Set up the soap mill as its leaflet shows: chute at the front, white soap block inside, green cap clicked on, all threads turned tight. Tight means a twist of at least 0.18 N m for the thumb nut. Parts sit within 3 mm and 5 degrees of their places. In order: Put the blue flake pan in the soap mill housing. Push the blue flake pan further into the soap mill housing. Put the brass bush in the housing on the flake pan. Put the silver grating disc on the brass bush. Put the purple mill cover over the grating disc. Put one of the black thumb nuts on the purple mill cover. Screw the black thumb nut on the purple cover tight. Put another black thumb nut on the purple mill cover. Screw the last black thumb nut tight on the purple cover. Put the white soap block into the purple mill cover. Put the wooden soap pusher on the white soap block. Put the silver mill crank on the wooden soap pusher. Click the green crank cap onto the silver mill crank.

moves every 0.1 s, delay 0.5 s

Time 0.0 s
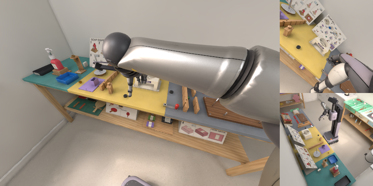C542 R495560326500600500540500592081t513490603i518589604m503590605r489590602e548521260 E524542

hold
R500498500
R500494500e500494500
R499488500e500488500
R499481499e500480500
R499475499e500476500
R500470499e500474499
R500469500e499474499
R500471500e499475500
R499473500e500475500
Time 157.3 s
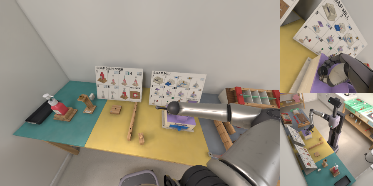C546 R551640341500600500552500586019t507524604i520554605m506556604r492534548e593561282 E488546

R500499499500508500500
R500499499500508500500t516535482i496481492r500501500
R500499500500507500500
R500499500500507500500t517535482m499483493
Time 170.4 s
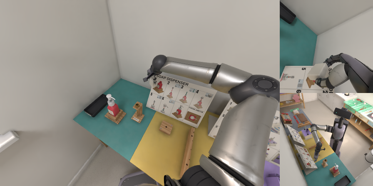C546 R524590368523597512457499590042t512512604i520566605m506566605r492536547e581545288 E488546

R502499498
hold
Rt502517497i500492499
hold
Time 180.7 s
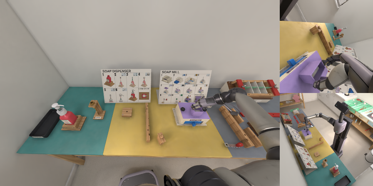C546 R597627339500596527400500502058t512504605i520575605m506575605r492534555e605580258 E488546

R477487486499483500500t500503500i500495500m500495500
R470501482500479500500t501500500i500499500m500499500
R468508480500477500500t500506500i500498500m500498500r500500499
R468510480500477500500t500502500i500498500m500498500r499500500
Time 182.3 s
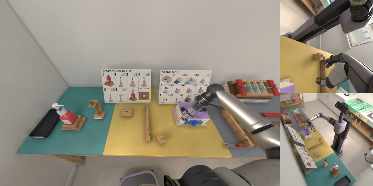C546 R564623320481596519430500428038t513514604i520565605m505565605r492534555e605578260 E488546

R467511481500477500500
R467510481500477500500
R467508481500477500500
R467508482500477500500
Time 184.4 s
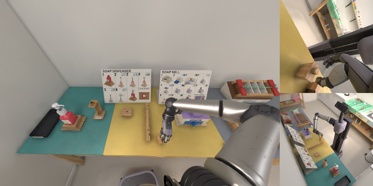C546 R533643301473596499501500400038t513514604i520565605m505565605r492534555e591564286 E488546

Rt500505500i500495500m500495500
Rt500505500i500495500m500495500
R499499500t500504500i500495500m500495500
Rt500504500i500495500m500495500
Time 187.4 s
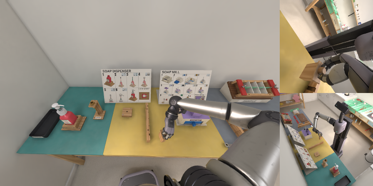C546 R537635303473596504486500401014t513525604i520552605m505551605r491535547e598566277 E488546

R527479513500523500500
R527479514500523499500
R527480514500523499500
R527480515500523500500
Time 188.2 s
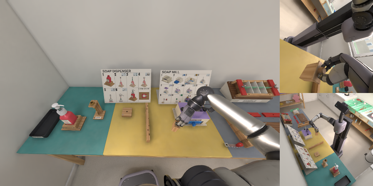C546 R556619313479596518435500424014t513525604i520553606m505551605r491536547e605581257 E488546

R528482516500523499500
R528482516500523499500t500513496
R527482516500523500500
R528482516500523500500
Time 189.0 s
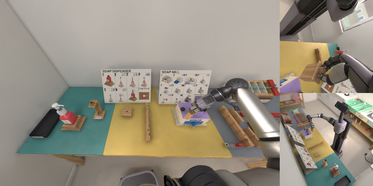C546 R577606324492596526404500470014t513525604i520552606m505551605r491536547e605585253 E488546

R524498522500522500500
R521508521500521500500
R513517515500516499500
R506521508501510499500
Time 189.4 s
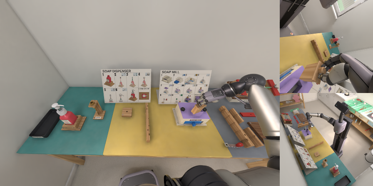C546 R588600331499596527400500498014t512525604i520552606m505551605r491536547e605584254 E488546

R501516502
R499508500
hold
hold
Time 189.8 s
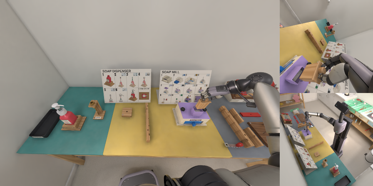C546 R596602338506596526403500523014t512525604i520552606m505551605r491536547e605582255 E488546

hold
R499500500498500501500
R500502501496501503500
R501504502494502504500
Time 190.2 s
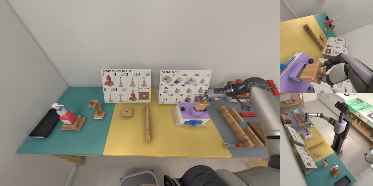C546 R597606339507596527404500527014t512525604i520552606m505551605r491536547e605584254 E488546

R501504502495501504500
R500503501
R499503500
R498502499
R499503499
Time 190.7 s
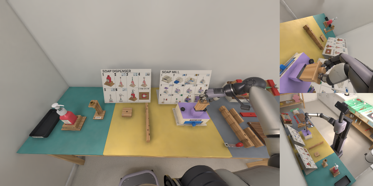C546 R597607339505597523404498528014t512525604i520552606m505551605r491536547e605582255 E488546

R499504499
R499505500
R499505500
R499505500
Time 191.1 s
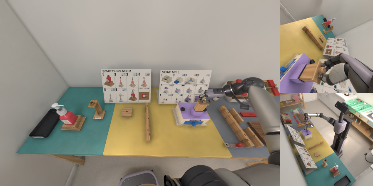C546 R597609339503598520404497528014t512525604i520552606m505551605r491536547e605581256 E488546

R499506499
R499506499
R498506500
hold
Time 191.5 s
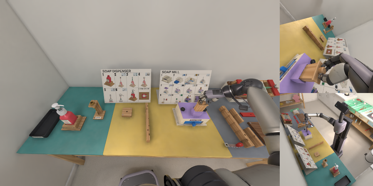C546 R597611339503598520404497528014t512525604i520552606m505551605r491536547e605582255 E488546

hold
R499499499
hold
Rt502513496i499491496
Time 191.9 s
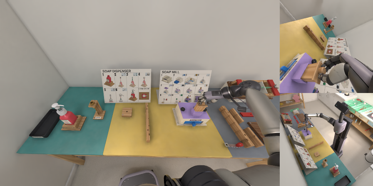C546 R597613339503598520404497528014t512525604i520552606m505551605r491536547e605582255 E488546

R499499500t502511497i499492497m500495498
Rt501505499i499497499m500498499
Rt500499500i500501501m500501500
Rt500498500i500502500m500502500
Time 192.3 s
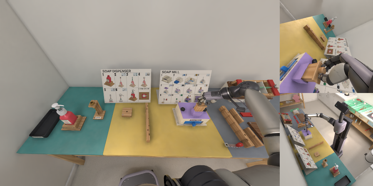C546 R597614339503598520404497528014t512525604i520552606m505551605r491536547e605582255 E488546

Rt500497500i500503500m500503500
Rt500496500i499504500m500504500
Rt500492500i499509500m500509500r500499503
Rt500494500i500507500r500499504
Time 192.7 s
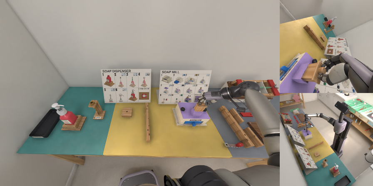C546 R597614339503598520404497528016t513524604i520553606m505552605r491536547e605582255 E488546

Rr500499504
Rt500499500m501502500r500499504
Rr500499504
Rr500499504
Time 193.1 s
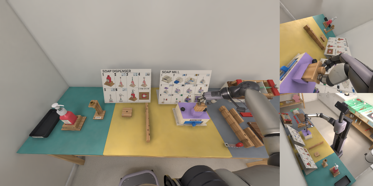C546 R597613339503598520404497528025t512520605i520558606m505557605r491536548e605582255 E488546

hold
hold
R499490500
R499480499t500497500i500503500m500504500
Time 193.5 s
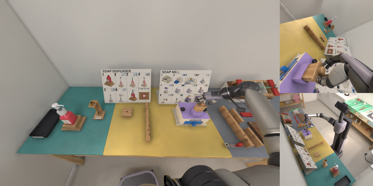C546 R597613339503598520404497528034t512516604i520563606m505562605r491534553e605582255 E488546

R498469498498498500500
R496465495497496500500
R493472487495493500500
R491483481495491500500
R492492483496493500500
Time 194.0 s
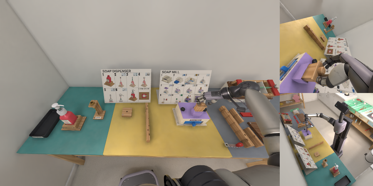C546 R597612339503598520404497528034t512516604i520563606m506562605r491534556e605582255 E488546

hold
hold
hold
hold
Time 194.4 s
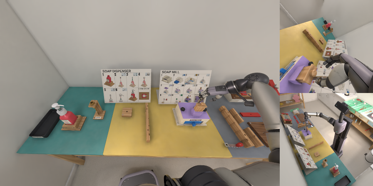C546 R596602336502599517403498523040t512513604i520565606m506566605r491534556e605579257 E488546

B500496499
B498486496
B496472491
B495458487
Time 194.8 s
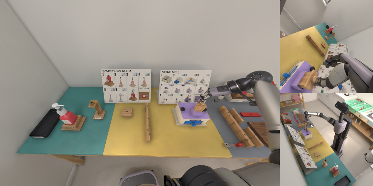C546 R594600333501599514402498518040t512513604i520566606m506566605r491534556e605580257 E488546

B494448484
B493444483
B493445483
B494450485
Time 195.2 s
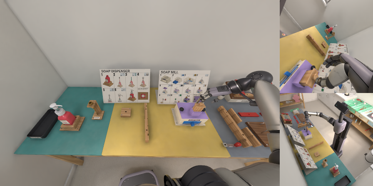C546 R595600333502599514402499518040t512513604i520566606m506566605r491534556e607580257 E488546

B495459487
B496472491
B498487496
hold
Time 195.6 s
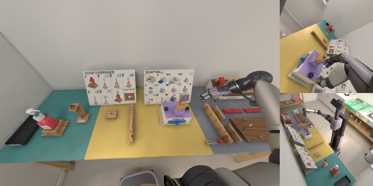C546 R594601333501599514402498518040t512513604i520566606m506566605r491534556e604580256 E488546

hold
hold
hold
hold
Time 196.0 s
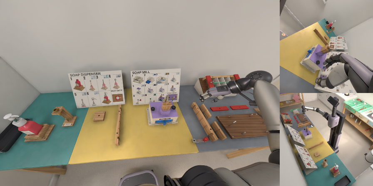C546 R593601333500599514402498518040t512513604i520566606m506566605r491534556e603580257 E488546

hold
hold
hold
hold
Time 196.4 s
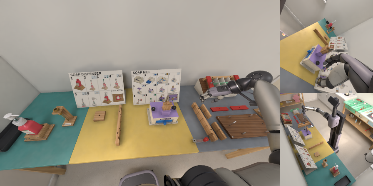C546 R594600333501599514402498518040t512513604i520566606m506566605r491534556e605580257 E488546

hold
R498511490499498500500
R496523479498496500500
R494535469497495500500
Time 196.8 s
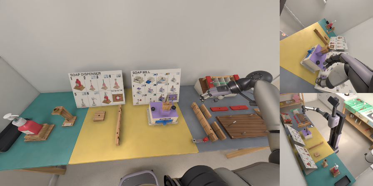C546 R594600333501599514402498518040t512513604i520566606m506566605r491534556e605580257 E488546

R494540464496494500500
R494544462496493500500
R494545463496493500500
R494547465496493500500
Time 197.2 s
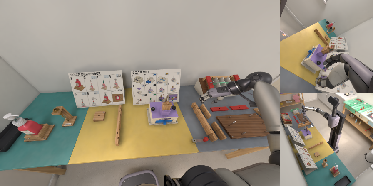C546 R594604330501599513401499516040t512513604i520566606m506566605r491534556e605583254 E488546

R494548467496493500500
R494550469496493500500e492518477
R494551472496493500500e493515481
R495552478496493499500e494512487
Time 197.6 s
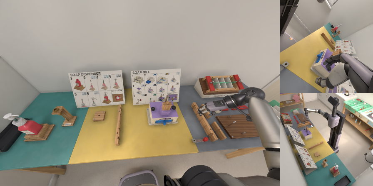C546 R592619317500600509400499509040t512513604i520566606m506566605r491534556e604593244 E488546

R496550484496494499500e497507495
R498543491497495499500e498504500
R498534496e499503503
R499520499
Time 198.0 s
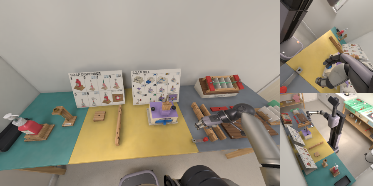C546 R590637306499600504400499500040t512513604i520566606m506566605r491534556e602599235 E488546

hold
hold
hold
R498510500499500500500
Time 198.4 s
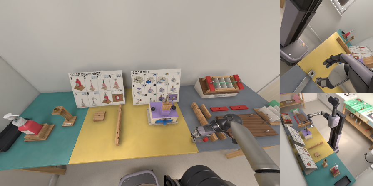C546 R590653302500600500400500494040t512513604i520566606m506566605r491534556e601601234 E488546

R498521500
R498527500
R499524500500501500500e497507504
R499516500
